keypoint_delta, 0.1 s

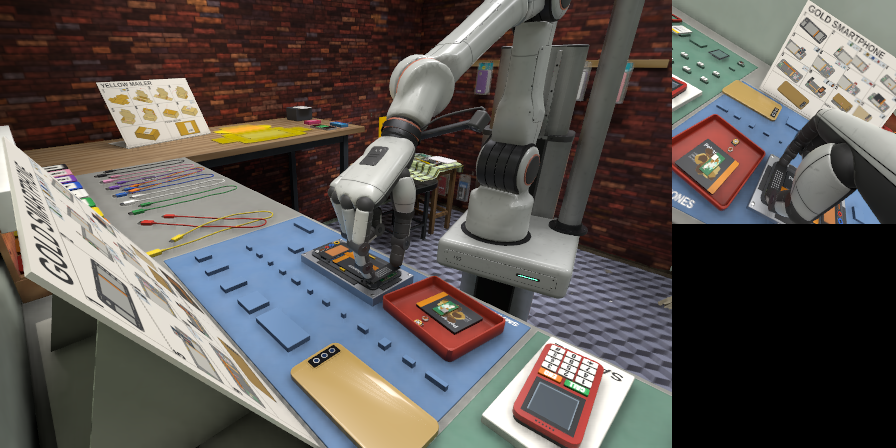R 69 295 504, 8 99 -9, -76 0 -65, 25, tips 21 33 177, 21 96 178, 9 64 90, -14 61 80, -31 59 73. Base. Camera 344, 0 41 91, 100 1 0

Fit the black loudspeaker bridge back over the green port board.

R501505500488499490511499509t501508498i501492498m500500500r500500500l501500500 B500500500
